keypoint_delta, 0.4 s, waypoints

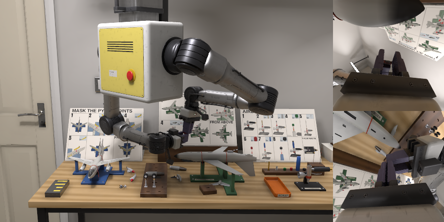R 98 409 1472, -17 99 1, -69 -11 -72, 2. L 80 442 1474, 69 3 72, -72 -12 69, 23. Base. Camera 643, 0 21 98, 100 0 0

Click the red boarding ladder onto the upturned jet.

R500500500497499497503500503 L500500499488498511510502490 B500500500
